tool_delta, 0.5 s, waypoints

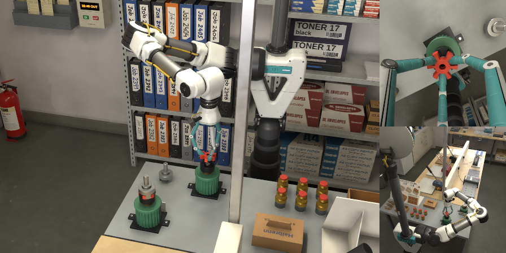R 62 918 1270, 0 100 -1, -26 1 96, 24, tips 0 -18 198, 14 9 199, -17 10 199. Base. Camera 1077, 0 53 85, 100 0 0

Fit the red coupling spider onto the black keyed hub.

R500502506499500500486t500516494i479487491m521487491 B500500500
